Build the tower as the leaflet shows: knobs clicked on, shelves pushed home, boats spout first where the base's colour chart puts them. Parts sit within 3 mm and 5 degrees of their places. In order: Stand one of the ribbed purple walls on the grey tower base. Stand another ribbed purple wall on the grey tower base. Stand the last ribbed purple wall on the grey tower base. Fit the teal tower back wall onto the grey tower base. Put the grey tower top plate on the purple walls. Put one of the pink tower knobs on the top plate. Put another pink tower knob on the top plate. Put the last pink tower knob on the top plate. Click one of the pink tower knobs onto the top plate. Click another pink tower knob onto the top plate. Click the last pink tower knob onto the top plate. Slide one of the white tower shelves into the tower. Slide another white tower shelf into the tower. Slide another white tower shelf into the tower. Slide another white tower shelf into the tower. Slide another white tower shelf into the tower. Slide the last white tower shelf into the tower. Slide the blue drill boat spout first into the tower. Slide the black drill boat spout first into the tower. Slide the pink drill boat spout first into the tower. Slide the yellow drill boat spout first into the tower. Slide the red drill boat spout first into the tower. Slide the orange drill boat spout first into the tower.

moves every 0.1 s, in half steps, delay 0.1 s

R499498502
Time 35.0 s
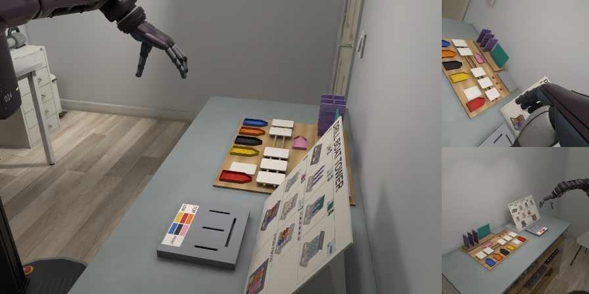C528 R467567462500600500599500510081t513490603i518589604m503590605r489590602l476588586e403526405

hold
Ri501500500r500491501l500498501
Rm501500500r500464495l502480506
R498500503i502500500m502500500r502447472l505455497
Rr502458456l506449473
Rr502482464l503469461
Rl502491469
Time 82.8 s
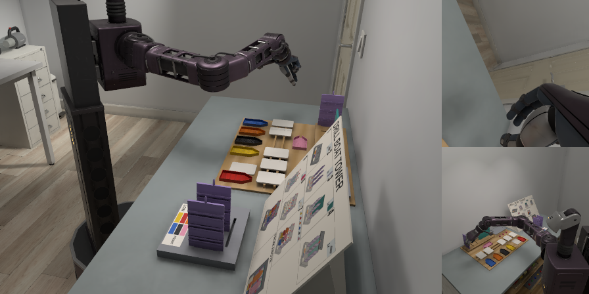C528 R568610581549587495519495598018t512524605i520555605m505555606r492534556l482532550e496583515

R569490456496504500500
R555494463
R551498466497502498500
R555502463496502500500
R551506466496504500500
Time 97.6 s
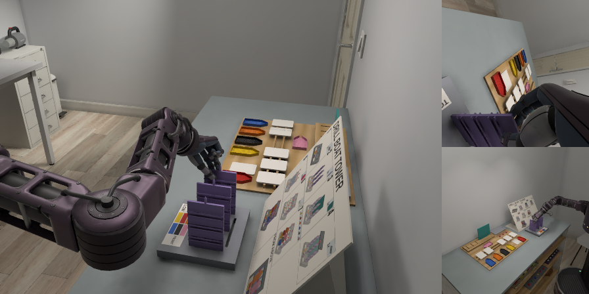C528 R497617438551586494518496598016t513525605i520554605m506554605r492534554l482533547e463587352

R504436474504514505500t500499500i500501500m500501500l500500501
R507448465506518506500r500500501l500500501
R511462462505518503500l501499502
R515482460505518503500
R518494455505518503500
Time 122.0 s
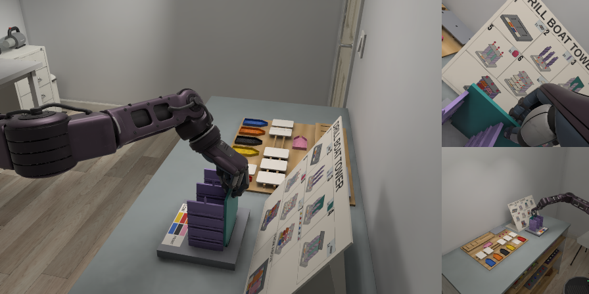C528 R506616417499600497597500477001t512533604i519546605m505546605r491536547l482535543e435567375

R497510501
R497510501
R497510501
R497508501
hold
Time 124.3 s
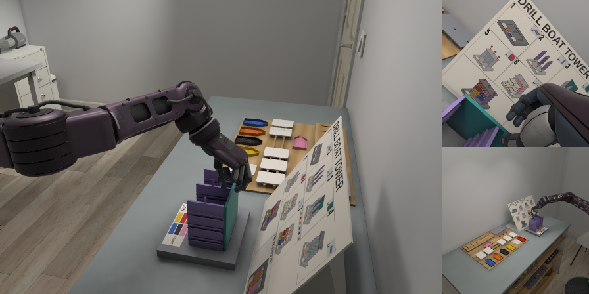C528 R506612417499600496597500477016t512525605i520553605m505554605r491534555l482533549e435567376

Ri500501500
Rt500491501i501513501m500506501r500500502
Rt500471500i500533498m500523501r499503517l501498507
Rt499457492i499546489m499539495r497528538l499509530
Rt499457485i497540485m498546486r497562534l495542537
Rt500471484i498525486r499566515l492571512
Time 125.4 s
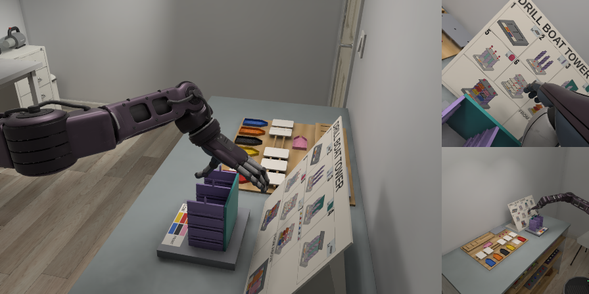C528 R506613417499600496597500477081t512469589i518610590m504610591r490609589l474604571e435567376

R492478483t500511509i500489509e489488487
R489476479t500508506i500494504m500495503e489484487
R491478485t500499500i499499500m500499500e489488487
R494488491t500493495i500499500m500499501
Rt500500499
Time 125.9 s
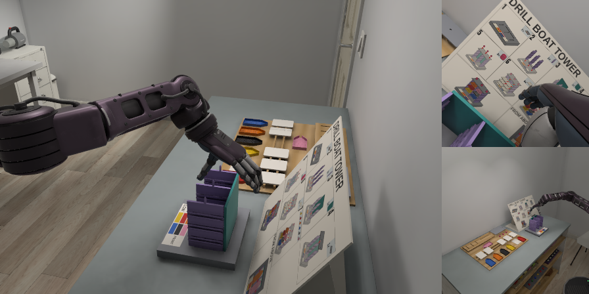C528 R505608412499600496597500477081t513479598i518598599m504598600r490598598l477594581e433564373

Rt500503502
R499498502t500504502
Rt500502501
Rt500501500i500498501 B504503500
Rt500504502i500496502m500498501 B511507500
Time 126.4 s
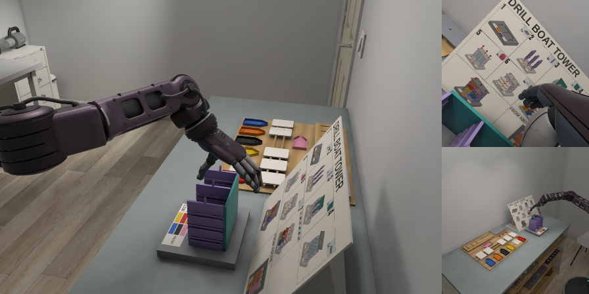C528 R505608412499600496597500477081t513481598i518597599m504597601r490598598l477594581e432564372

Rt500500501i499500500m500501500 B519513500
Ri500502499 B526518501
Rt500499499i500502499m500501499l499501499 B533523501
B539527501
B544530500
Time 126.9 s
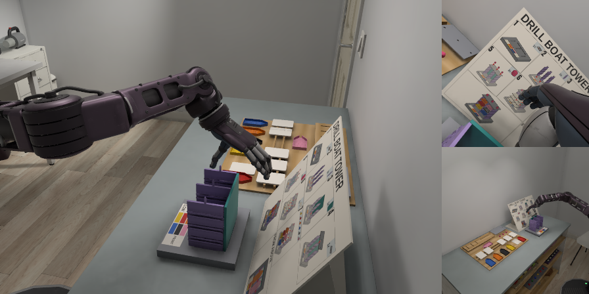C528 R512608426499600496597500477081t513482599i518597600m504598601r490598598l477594581e439564384

B549533500
B553536501
Rl500502499 B556539501
B557540501
Rl500502498 B558540501
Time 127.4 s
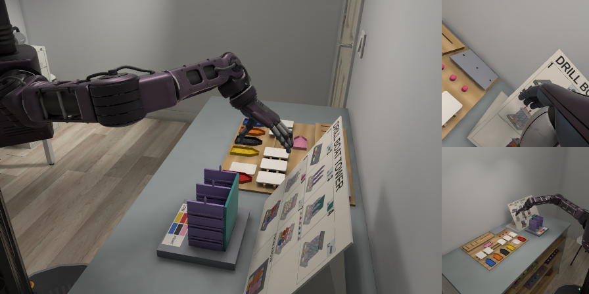C528 R529608456499600496597500477081t513482599i518597600m504598601r490598598l477594581e455564412

Rl500501499 B558539501
B557539501
B554538501
B551535501
B546531500
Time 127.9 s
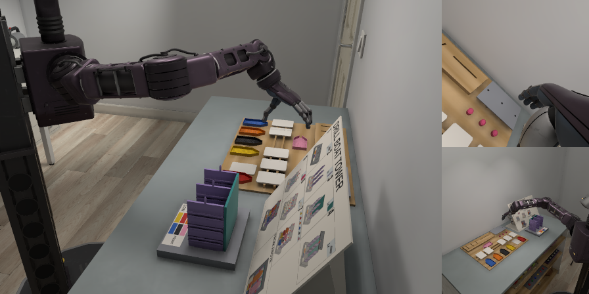C528 R546608489499600496598500478081t513482599i518597600m504598601r490598598l476595580e472564445

B541528500
B535524501
B529520501
B522515500
B514510500
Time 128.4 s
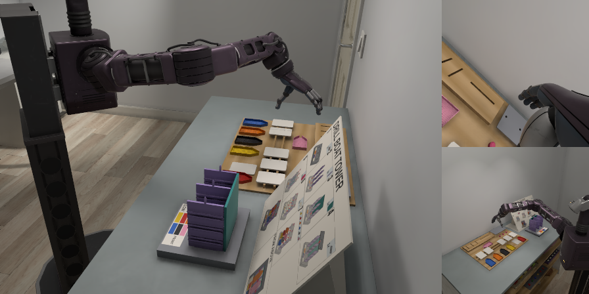C528 R558608510499600496598500478081t513482599i518597600m504598601r490598598l476595580e485564468

hold
hold
hold
hold
hold
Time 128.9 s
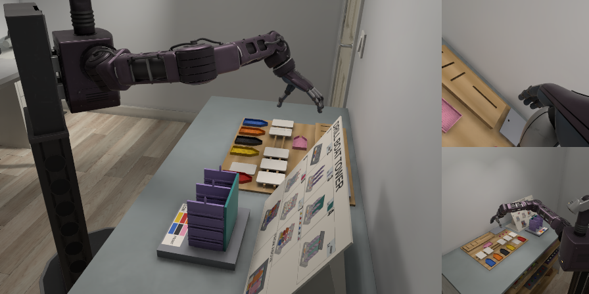C528 R559608512499600496598500478081t513482599i518597600m504598601r490598598l476595580e487564471

hold
hold
hold
R510516480
R523532462500502500500
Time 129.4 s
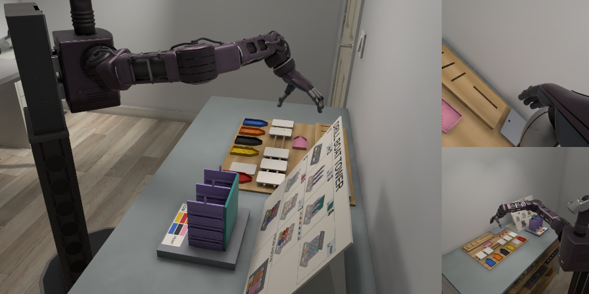C528 R559608512499600496598500478081t513482599i518597600m504598601r490598598l476595580e487564472

R529542452503502499500
R529542452503502499500
R528538454
R527538456501502498500
R532546447
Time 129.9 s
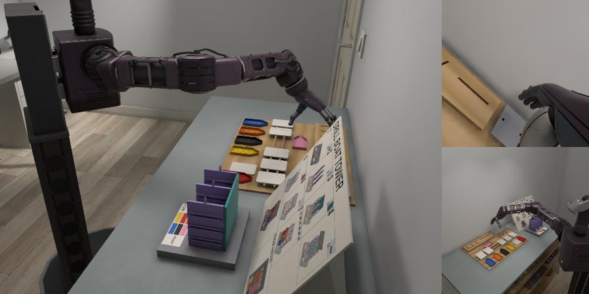C528 R567619500499600497597500477081t513482599i518597600m504598601r490598598l476595580e487569470

R540558435503504499500
R545568429503504499500
R542568434
R531558449501502498500
R521542466
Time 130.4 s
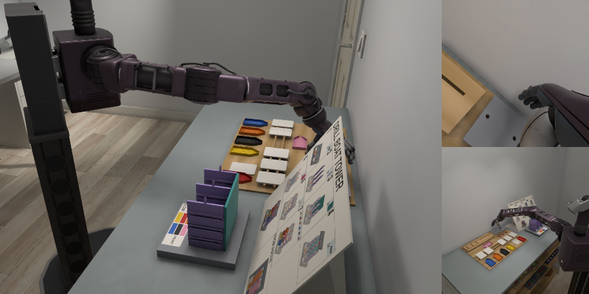C528 R578635484499600499597501475081t513482599i518597600m504598601r490598598l476595580e490578474

R509522485
R500506496
R497498501
hold
hold
hold
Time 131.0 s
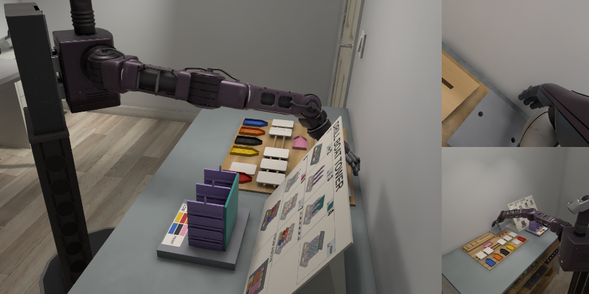C528 R580639480499600500597501474081t513482599i518597600m504598601r490598598l476595580e492582477

hold
R496514502
R495530501501502498500e504508505
R497536501
R497530501
hold
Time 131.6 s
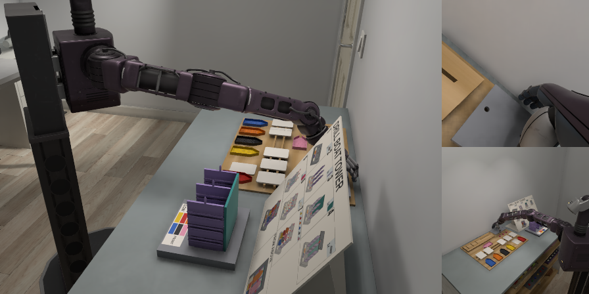C528 R580645480500600500596500473081t513482599i518597600m504598601r490598598l476595580e492583478

R497504501
hold
Rt500509505i500489506m500489505r500488504l500490507
Rt500511506
Ri500494503m500491503l500494504
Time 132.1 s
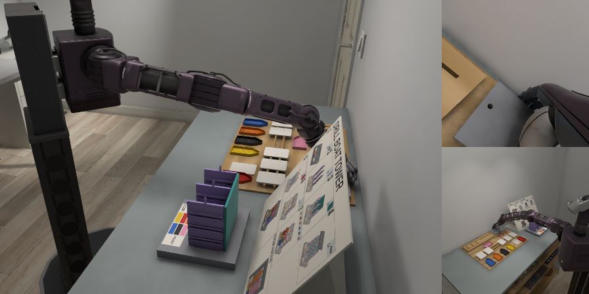C528 R580647480500600500596500473081t513485601i518593603m504592603r490592600l476590584e492585479

R495498501t500500499i500499500r500500501l500498501
Rt500507502i500496501m500499500r500497501l500497502
Rt499513504i500494502m500499500
Rt500515504i500494502
R497500501t500514504m500498500
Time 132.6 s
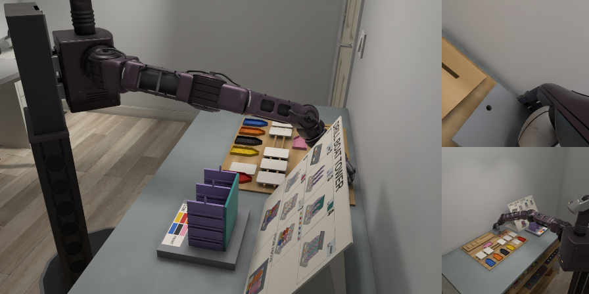C528 R580647480500600500596500473081t512485601i518591603m504587605r490588602l476584588e492585479

Rm500498501
Rr500497501
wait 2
R497494501
R497486501
R496474502500498500500
R494458506500494500500
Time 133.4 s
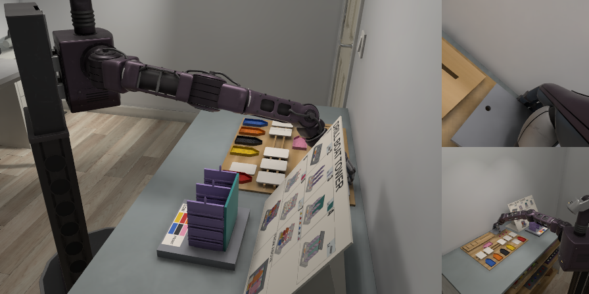C528 R580646480500600500596500473081t513486602i518591604m504587606r490589602l476583588e492584478

R490438505500492500500
R486420508500488500500
R483410508498486499500
R480406509498484499500
R479408511499484502500
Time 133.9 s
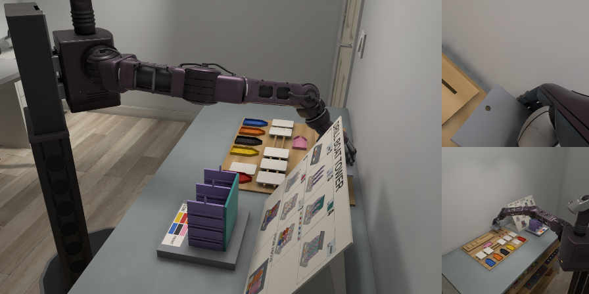C528 R578630482500600500598500481081t513486602i518591604m504587606r490589602l476583588e489577472

R480408514499484502500e483464485
R480410514500486500500e490464489
R480410514500486500500
R482426510498488499500
R486440508497490501500
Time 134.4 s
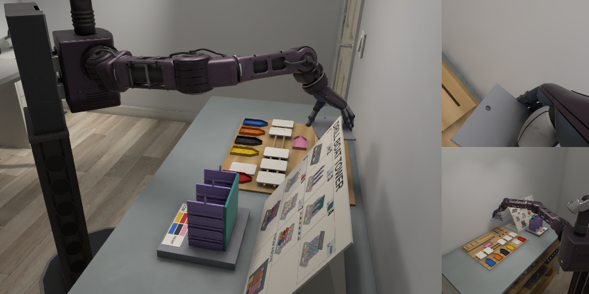C528 R573606484500600499600500495081t513486602i518591604m504587606r490589602l476583588e485568467

R486438508499490502500
R484426511500488500500
R481416512500486500500
R481414512498486499500
R484426511498488499500t499514504r500498501
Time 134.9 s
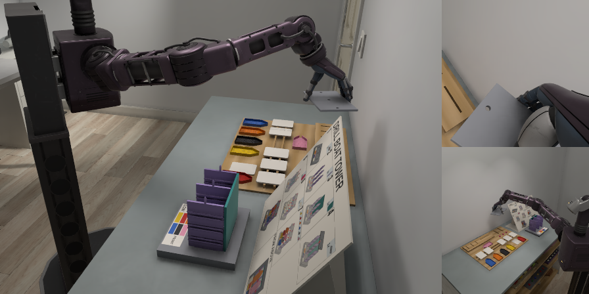C528 R570588486500600499600500505081t513486602i518591604m504587606r490589602l476583588e484562468

R486444508500490500500
R492468505e501482510
R496488502e498488503
hold
hold
